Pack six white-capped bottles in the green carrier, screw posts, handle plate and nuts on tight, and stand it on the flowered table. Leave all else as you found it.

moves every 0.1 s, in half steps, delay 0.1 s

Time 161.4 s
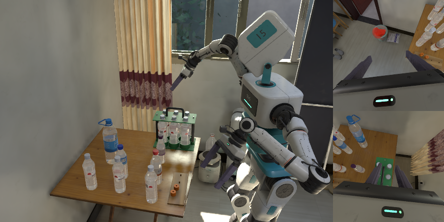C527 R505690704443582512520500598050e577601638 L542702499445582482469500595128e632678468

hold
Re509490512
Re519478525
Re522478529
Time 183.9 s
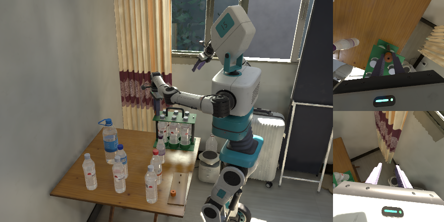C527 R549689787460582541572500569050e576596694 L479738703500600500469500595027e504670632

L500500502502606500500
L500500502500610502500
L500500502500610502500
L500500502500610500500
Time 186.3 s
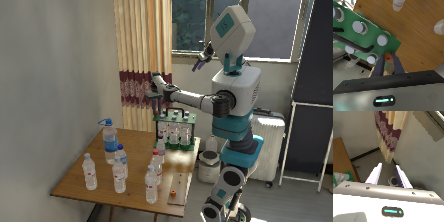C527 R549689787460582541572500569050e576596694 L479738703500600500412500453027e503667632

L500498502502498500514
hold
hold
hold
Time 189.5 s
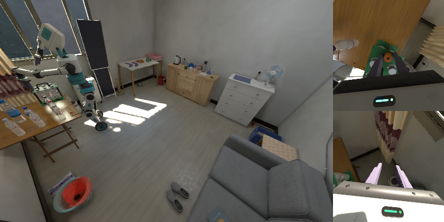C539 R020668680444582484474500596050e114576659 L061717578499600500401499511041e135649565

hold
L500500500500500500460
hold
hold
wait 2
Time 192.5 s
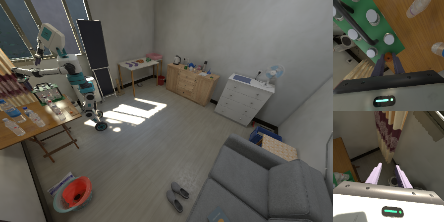C539 R020668680444582484474500596050e114576659 L061717578500600500528500404027e135647565

L500498500501542502500
hold
L498498501
hold
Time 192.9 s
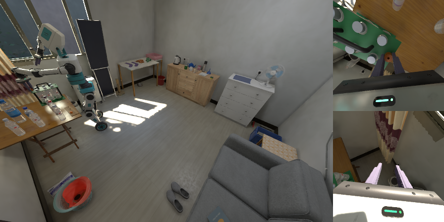C539 R020668680444582484474500596050e114576659 L061717578500600500499500400027e135646564

hold
L498498501500500500514
hold
hold
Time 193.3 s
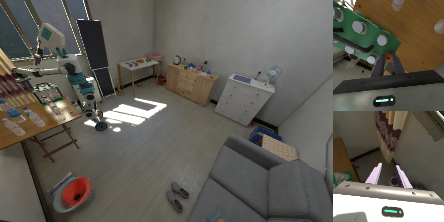C539 R020668680444582484474500596050e114576659 L061717578500600500499500400027e135646565

hold
hold
hold
L501500497500476500500
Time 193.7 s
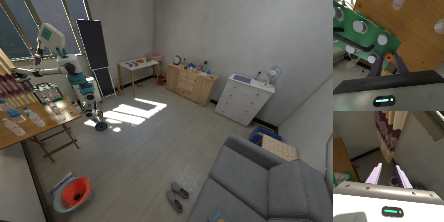C539 R020668680444582484474500596050e114576659 L060717578500600500499500400041e135646565

L501500497500432500500
L502500499500404500500
L500502500500396500500
L500502500500396500500
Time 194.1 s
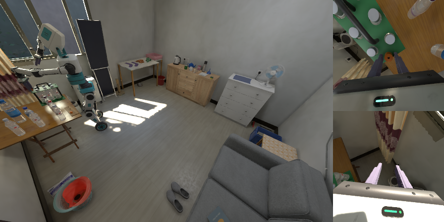C539 R020668680444582484474500596050e114576659 L061717578500600500550500413041e135646565

L501500502501396502500
L500500500503396501500e502508496
L500500500502394499500
L500500500502394499500
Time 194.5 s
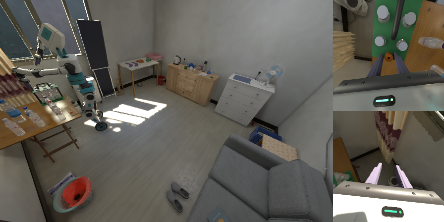C539 R020668680444582484474500596050e114576659 L061717578499600501597501475041e135647564

L500500500500396500500
L500500500500396500500
L501500502500396500500
L500500500500396500500
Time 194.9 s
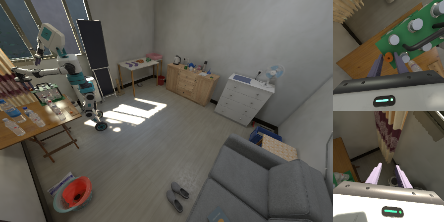C539 R020668680444582484474500596050e114576659 L061717578500600500585500552041e135647565

L500500500501394502500
L500500500501394502500
L500500500502396499500
L500500500502396499500
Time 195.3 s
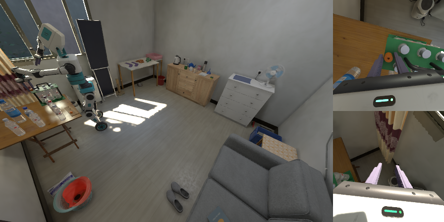C539 R020668680444582484474500596050e114576659 L061717578499600500513500599041e135648565

L498500501500396500500
L499500498500394500500
L500500500500394500500
L502500499500396500500
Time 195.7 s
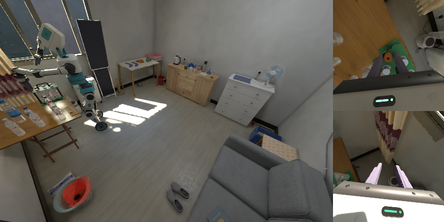C539 R020668680444582484474500596050e114576659 L061717578499600500446500584041e135648565

L500500500500396500500
L500500500500396500500e501510502
L501500502502396499500
L500500500502394499500
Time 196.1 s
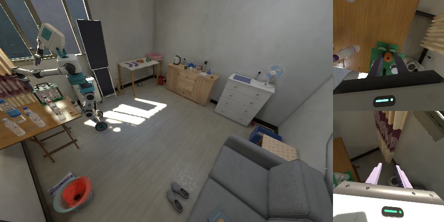C539 R020668680445582484474500596050e114576659 L061717578500600500401500510041e135650565

L500500500500394500500
L500502500500396500500
L500500500500396500500
L500500500500418500500
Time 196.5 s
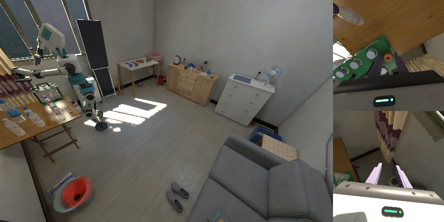C539 R020668680444582484474500596050e114576658 L061717578499600500423500436041e135650565

L500500500500462500500
hold
L500500500500500500500
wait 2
L500500500500500500460
hold
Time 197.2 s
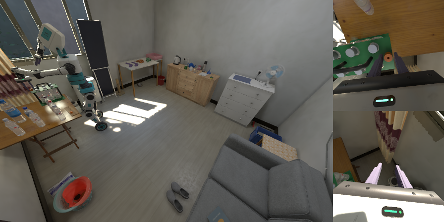C539 R020668680444582484474500596050e114576658 L061717578499600500435500424041e135650565

hold
hold
hold
hold
L500500500500524500500
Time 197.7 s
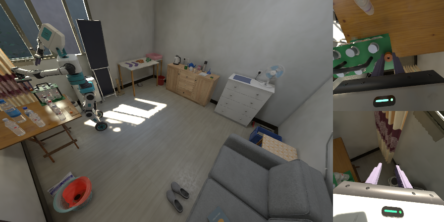C539 R020668680444582484474500596050e114576658 L061717578499600500435500424027e135650565

L500500500500566500500
L500500500500594500500
L499500498500602500500
L499500498498604501500
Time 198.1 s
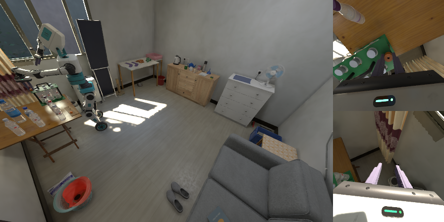C539 R020668680444582484474500596050e114576658 L061717578500600500410500457027e135650565

L499500498498604501500
L499500498498604501500
L497500499498604501500
L497498499498604501500
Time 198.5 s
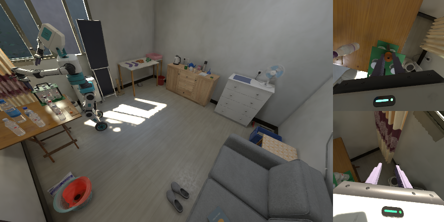C539 R020668680444582484474500596050e114576658 L061717578500600501406500534027e135649565

L497498499499606503500
L497498499499606503500
L497498499499604503500
L496498500499604503500
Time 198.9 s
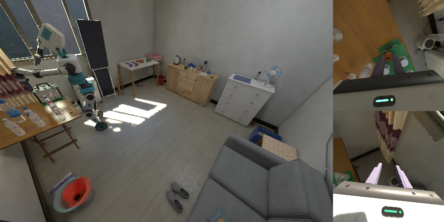C539 R020668680444582484474500596050e114576658 L061717578500600501468500595027e135648565

L496498500499604503500
L496498500499604503500
L496498500499606503500
L497498502499606503500
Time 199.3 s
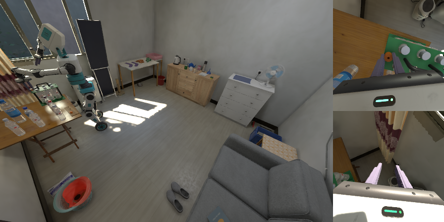C539 R020668680444582484474500596050e114576658 L061717578501600500535500594027e135648565

L497498502499604503500
L497498502499604503500
L497498502501604502500
L497498502501604502500
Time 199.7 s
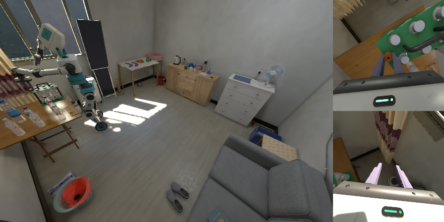C539 R020668680444582484474500596050e114576658 L061717578500600500595500531027e135647565

L498498504501606502500
L499498503501582502500
L499498503501542502500
hold
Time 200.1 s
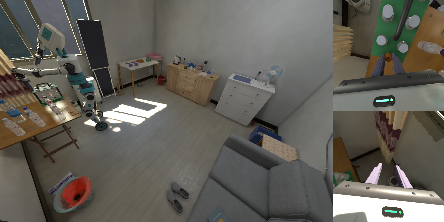C539 R020668680444582484474500596050e114576658 L061717578500600500596500472027e135647565

hold
L498498501498552501500
L498498501498598501500
L498498501498614501500
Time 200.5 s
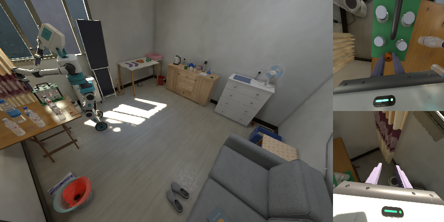C539 R020668680444582484474500596050e114576658 L061717578500600500589500455027e135647565

L498498501498610501500
L498498501501570502500
L500498500501528502500
L501498502500508500500
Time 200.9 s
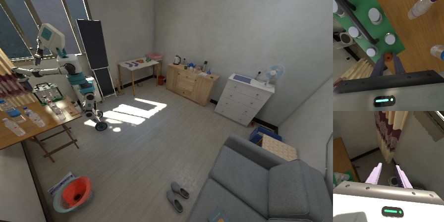C539 R020668680444582484474500596050e114576658 L061717578499600500540500409029e135647565

hold
hold
L500498500500500500524
hold
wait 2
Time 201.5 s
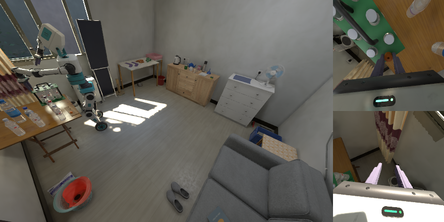C539 R020668680444582484474500596050e114576658 L061717578499600500538500407032e135646565

L500500500
hold
L502498499
L510478496
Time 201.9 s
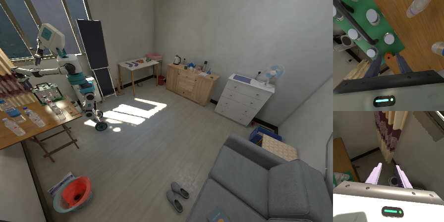C539 R020668680444582484474500596050e114576658 L061716578499600500537500407052e135646565

L524454493500496500500
L552446482500480500500e535482427
L578448474502466499500e554490408
L592456470502456499500e565492407
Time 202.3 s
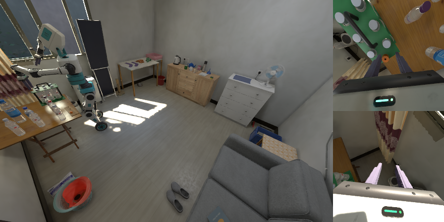C539 R020668680445582484474501596050e114576659 L071706575499600500550500413052e143643550

L596462469502450499500
L598470468502446499500
L600472467502442496500
L601476466502438496500
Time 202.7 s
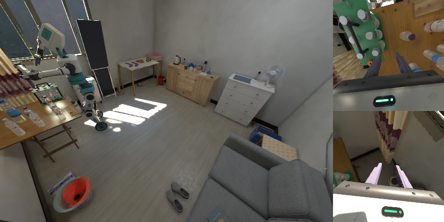C539 R020668680445582484473501596050e114576659 L090699569498600500576501435052e155641536

L604482467501436497500
L604492467501434497500
L604500467502432496500
L601508466502430496500
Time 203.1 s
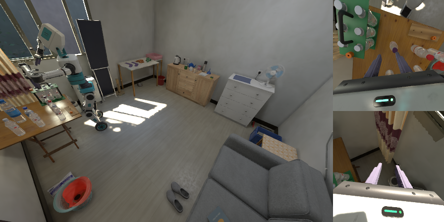C539 R020668680445582484473501596050e114576659 L112696562499600500598501478052e173641524

L601518466501428497500
L600530467502426499500
L598538468502426499500
L594546470501428497500
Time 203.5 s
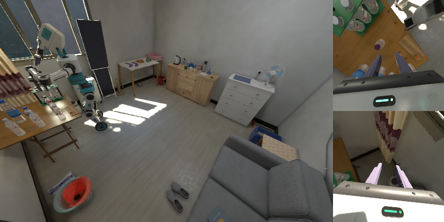C539 R020668680445582484473501596050e114576659 L134701554498600500595502533052e196643517

L588554472501430497500
L584560472502430499500
L580566474502430499500
L579568475501432497500
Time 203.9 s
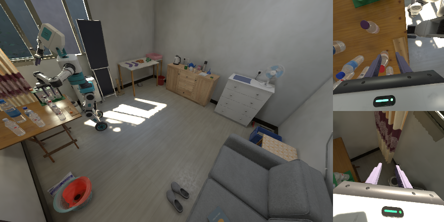C539 R020668680445582484473501596050e114576659 L153713548499600500564500577052e220646518

L579568475499434498500
L578568474500436500500
L576570475500440500500
L576570475500444500500
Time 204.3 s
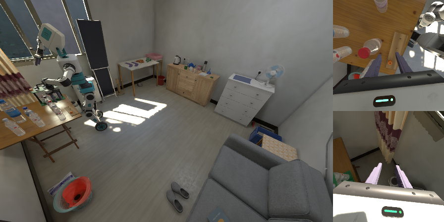C539 R020668680444582484474501596050e114576659 L173730542500600500514500599052e244645526

L576572475500446500500
L574572476499450498500
L568572477499456498500
L554566481500468500500
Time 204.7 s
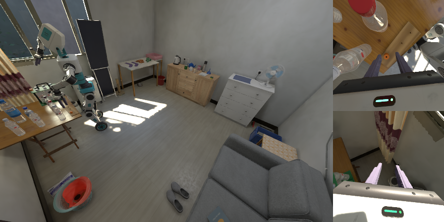C539 R020668680444582484474500596050e114576659 L189746537500600500475500597052e253640532

L538556489500480500500
L517532494500490500500
L504510500
hold
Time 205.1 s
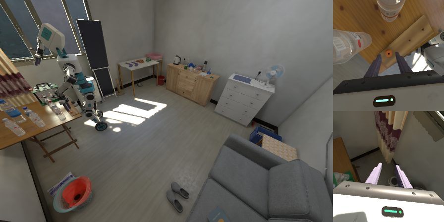C539 R020668680444582484474500596050e114576659 L194754535500600500466500594052e253640532

hold
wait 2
L499498498
L497498499
hold
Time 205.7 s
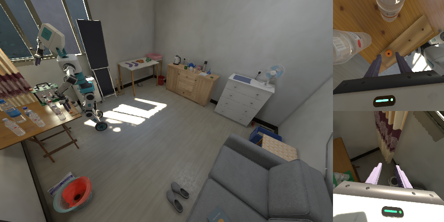C539 R020668680444582484474500596050e114576659 L194754535500600500466500594052e253640532

hold
hold
L503520501
L504540502
L503546501498498501500
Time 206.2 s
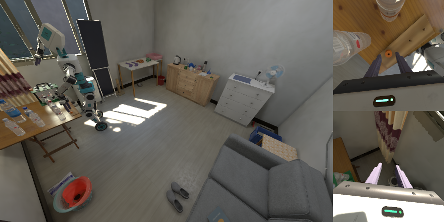C539 R020668680444582484474500596050e114576659 L194757536500600500466500594052e252641531

L500544500
L500536500
L500526500
L500514500
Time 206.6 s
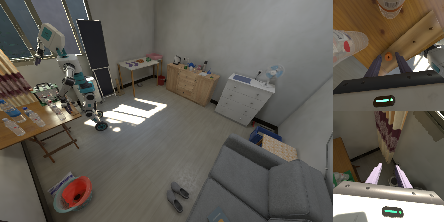C539 R020668680444582484474500596050e114576659 L194766536500600500465500594052e248646529

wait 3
L500500500500500500460
L500500500500500500460
L500500500500500500460
hold
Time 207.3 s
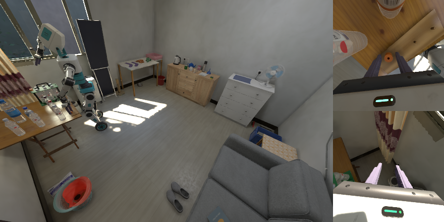C539 R020668680444582484474500596050e114576659 L194767536500600500465500594052e247647528

L500500500500500500464
hold
L500486500
L500462500
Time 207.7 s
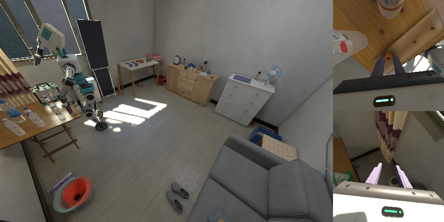C539 R020668680444582484474500596050e114576659 L194767536500600500465500594028e248646528

L500436500500496500500
L502414499500492500500e544464529
L500400500500488500500e550468540
L501396502502484499500
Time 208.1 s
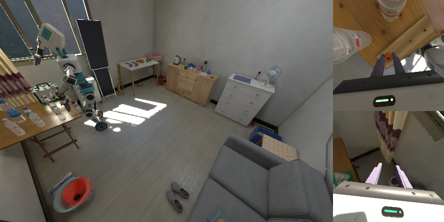C539 R020669680445582484474500596050e114576658 L194754535499600499463501593028e254640533

L498396501502482499500
L494396501502480499500
L486398504502478499500
L475400506500478500500
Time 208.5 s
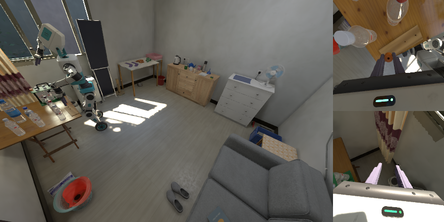C539 R020668680444582484474500596050e114576659 L193728536500600500449500586028e264634542

L457412510500478500500
L433432517502478499500
L416456523502476499500
L405480528502474499500
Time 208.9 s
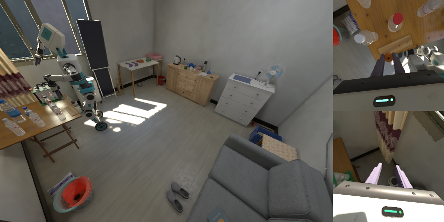C539 R020668680444582484474500596050e114576658 L184711538499600500437500578028e260637537

L404494538500474500500
L406498550500474500500e379532440
L414500562501474502500e375522457
L420500568499474503500e378522469
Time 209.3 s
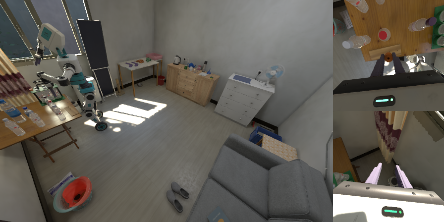C539 R020668680444582485474500596050e114576658 L164709546501600500423500564028e234645522

L425500574499472503500e376522482
L431500579501472502500e372518494
L433500583502474499500
L436500584502474499500
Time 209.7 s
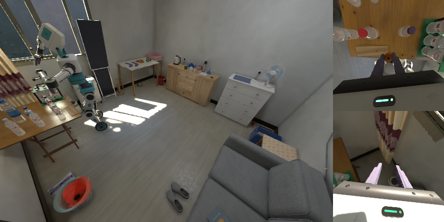C539 R020669680445582485474500596050e115576658 L145709565500600500411500545028e199650517

L437500585501474502500
L437500585501474502500
L437498585501476502500
L439500584501476502500
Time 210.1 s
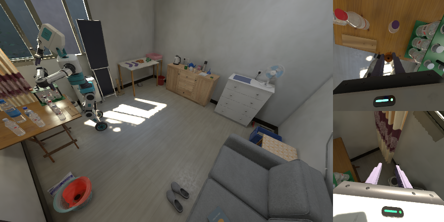C539 R020668680444582485474500596050e115576658 L131709583501600500404501526028e172653525

L439500584501476502500
L437500585501478502500
L437500585501480502500
L436500584501480502500
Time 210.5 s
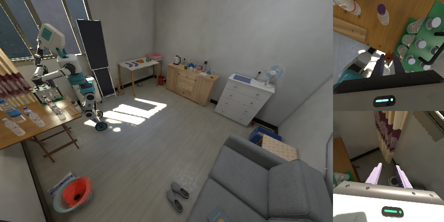C539 R020668680444582485474500596050e115576658 L118709602501600500400501509028e152653540

L438502582501482502500
L439504584501484502500
L446508573501488502500
L460514553501492502500
